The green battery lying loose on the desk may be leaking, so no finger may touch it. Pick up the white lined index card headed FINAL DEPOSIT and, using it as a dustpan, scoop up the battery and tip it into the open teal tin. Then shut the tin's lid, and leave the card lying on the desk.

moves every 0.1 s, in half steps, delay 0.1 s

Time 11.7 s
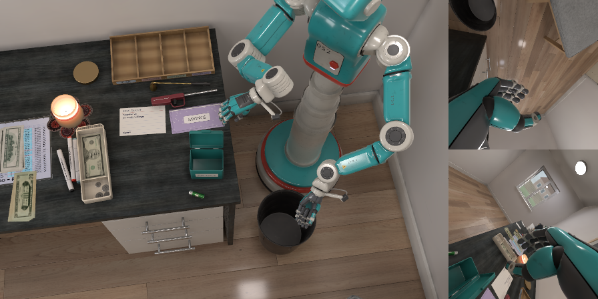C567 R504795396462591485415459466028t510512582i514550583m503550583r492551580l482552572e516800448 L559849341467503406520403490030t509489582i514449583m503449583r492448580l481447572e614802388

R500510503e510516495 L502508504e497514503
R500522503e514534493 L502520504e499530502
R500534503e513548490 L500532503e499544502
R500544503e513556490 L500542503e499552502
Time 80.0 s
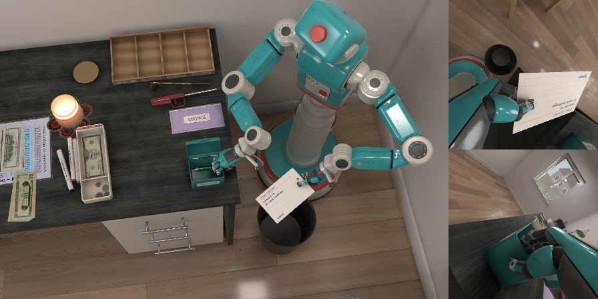C567 R498859385475596488413472460020t510516582i514546583m502546583r492546580l482548572e511841448 L558867376406525478473404508000t509473581i514468582m503468583r491470580l483470572e635826388

hold
R500468503t500505500i500494500m500495500r500495500l500495500e495478493
R502434504
R502412513500498500500t500505500i500493500m500495500r500495500l500495500 Lm501504498r503507497
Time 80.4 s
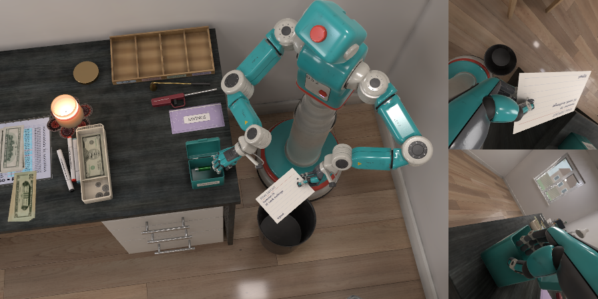C567 R498857385475596488413472460019t510516582i514545583m502545583r492545580l482547572e510839448 L558867376406525478473404508000t509473581i514468582m503469583r491471580l483470572e635826388

R502402523499494502500t500505500i500493500m500495500r500495500l500495500
R498402540497486503500t500504500i500493500m500495500r500495500l500495500
R492412556496480505500t500505500i499493499m500494500r500495500l500495500 Lm500505497r502506497
R476440574498480506500t500505500m500494500r500495500l500495500
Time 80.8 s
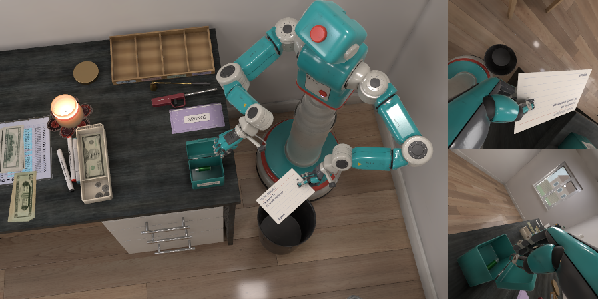C567 R498835391474596485416470454003t510523582i514536584m502538583r492538580l482539572e507831449 L558867376406525478473404508000t509473582i514468582m504468583r492471581l483470572e635826388

R459470586498482506500t500505500m500495500r500495500l500495500e454496582 Lt502470479r501505497
R452498585497486503500t500505499i500497499m501499499 Lr499503497
R454516573499490502500t501513495i500493497m501497498
R463536547499494502500t502514494i499492497m501496498
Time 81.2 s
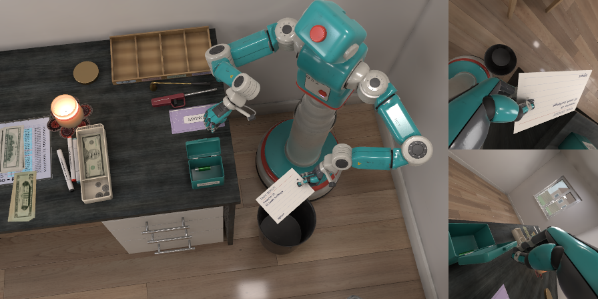C567 R491829406473594481423467445000t510527583i514533583m502533583r492533581l481534572e498830465 L558867376406525479473404508000t510473582i514468582m504468583r493470581l483470572e635826388

R472552521499496502500t501505498i499496499m500498500
R482556500
R488548490
R497526479
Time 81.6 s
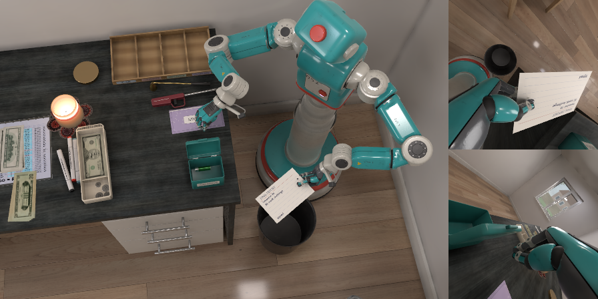C567 R484841411473594479425466443000t509528582i513532583m503532583r492532580l482534572e496835477 L558867376406525478473404508000t509473582i514468582m504468583r492470580l483470572e635826388

R503504471t501505498i500497499m500499499
R506488468
R505484470 Lt503470480m499506497r501505498l501501499
R505484470
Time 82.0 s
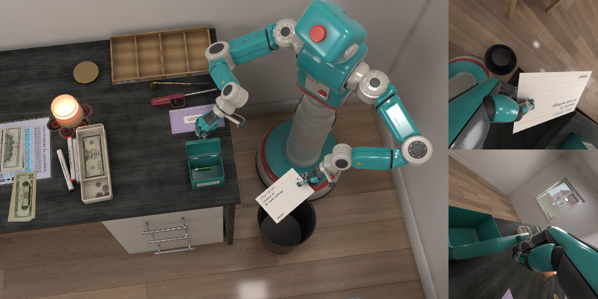C567 R484841404473594479425466443000t509528582i514532583m503532582r492532580l482534572e498836472 L558867376406525478473404508000t509473582i514468582m504468583r492470580l483470572e635826388

R505484470
R506488468 Lm500505497r502505497
R506492468i500498499
R506496468
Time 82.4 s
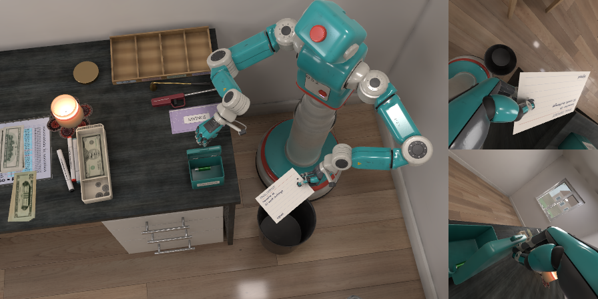C567 R485839397473594479425466443000t509528582i514532583m503532582r492532580l482534572e499835464 L558867376406525478473404508000t510473582i514468582m504469583r492471580l483471571e635826388

R507498470 Lt502470479m499506497r500503498l499499500
R507486477
R503472484
R502462494 Lt503470479m500504498r502505497
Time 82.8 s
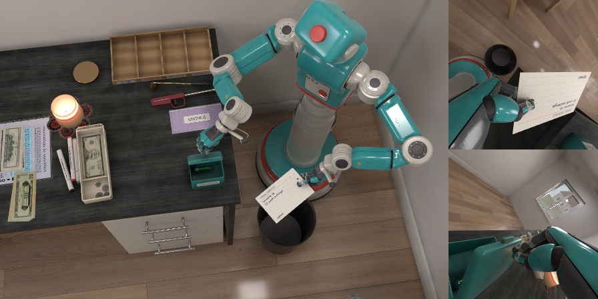C567 R486837391473594479425466443000t509527582i514532582m503532582r492532580l482534572e501833458 L558867376406525478473404508000t510473582i514468582m503469583r491470580l483470571e635826388

R502460501500500500500
R500474503t501504498
Lr500503498
hold
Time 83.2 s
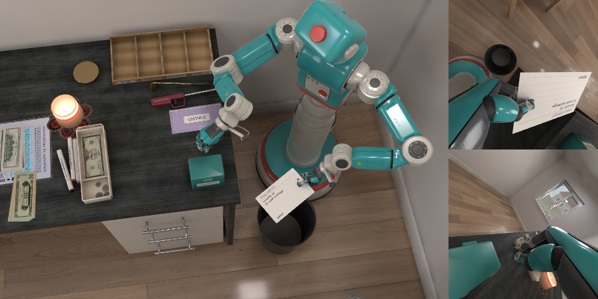C567 R486831390473594479425466443000t509527581i514531582m503532582r492532580l482534572e502829455 L558867376406525478473404508000t510473582i514468582m502469583r493470580l482470571e635826388

hold
R491494523499498502500t501504499i500499500 L492496522502506501500
R478486544t500495501i501509502m500508502r499509502l497508502e479496540 L484494544502512501500
R466482565499496502500t500477503i501525503m499521504r499526503l497520501 L477492564503518500500
